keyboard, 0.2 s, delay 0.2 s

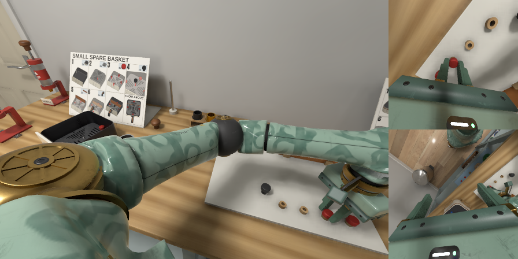R 339 99 -101, 0 100 0, -62 0 78, 110. L 339 414 203, 0 100 -1, -21 1 98, 20. Base. Head 52 37. Camera 448, 0 61 80, 100 0 0

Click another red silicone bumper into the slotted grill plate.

L> r10 x20
